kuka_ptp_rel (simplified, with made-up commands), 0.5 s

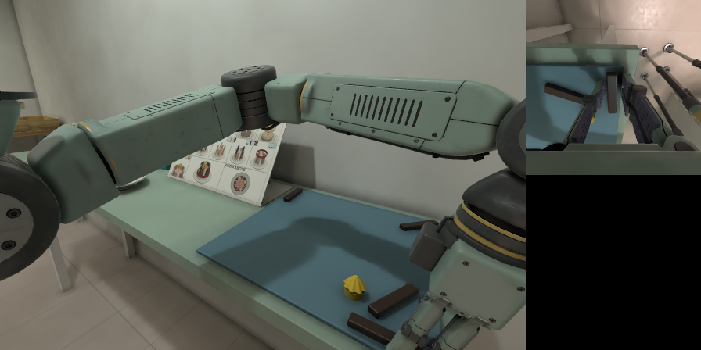R joints 20 107 91 104 70 97 -19, 381 -419 30, 5 20 -98, -97 24 0, 28. Torso joints 619. Base. Camera 129 -324 295, 89 33 -32, 35 -94 2

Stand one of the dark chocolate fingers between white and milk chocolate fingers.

PTP_REL {A1 -0.13, A2 0.01, A3 -0.11, A4 0.03, A5 -0.07, A6 0.02, A7 0.11}
GRIP(14.5)
